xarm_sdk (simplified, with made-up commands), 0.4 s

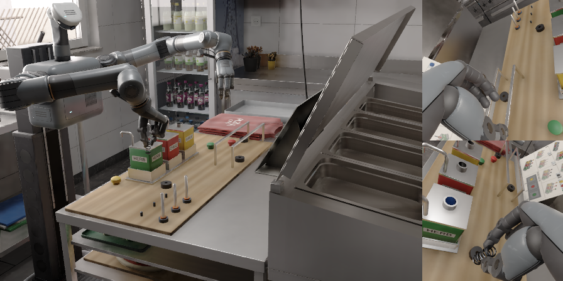R 585 -229 179, -13 -7 -99, 35 93 -11, 3, tips 16 32 123, 25 59 125, 6 45 63, -14 43 56. L 624 254 241, -1 0 -100, -57 82 0, 36, tips 17 -21 124, 26 -73 124, 6 -73 124, -13 -40 67. Base. Camera 1389 -1451 649, -41 86 -31, 90 43 -2
right.set_servo_cartesian([584.9, -228.9, 178.5, -173.4, -5.3, 158.9])
right.set_gripper_position(28)
right.move_thumb(15.9, 32.1, 123.0)
right.move_index(24.5, 58.6, 124.7)
right.move_middle(5.6, 45.0, 63.4)
right.move_ring(-13.6, 43.3, 56.0)
left.set_servo_cartesian([624.2, 253.9, 241.0, 179.7, -0.3, -145.6])
left.set_gripper_position(315)
left.move_thumb(16.8, -20.7, 123.7)
left.move_index(25.9, -72.7, 124.3)
left.move_middle(5.6, -73.0, 124.4)
left.move_ring(-13.1, -40.2, 66.8)
base.move(0.0, 0.0, 0.0)

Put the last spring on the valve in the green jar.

right.set_servo_cartesian([548.7, -145.4, 209.5, -170.2, -7.6, 158.9])
right.set_gripper_position(0)
right.move_thumb(19.2, 43.0, 120.0)
right.move_index(23.6, 48.7, 120.4)
right.move_middle(5.6, 45.1, 63.3)
right.move_ring(-13.4, 43.4, 56.0)
left.set_servo_cartesian([624.3, 254.0, 240.7, 179.7, -0.3, -145.6])
left.set_gripper_position(318)
left.move_thumb(16.9, -20.8, 123.8)
left.move_index(25.9, -73.1, 124.7)
left.move_middle(5.6, -73.4, 124.6)
left.move_ring(-13.2, -40.4, 66.6)
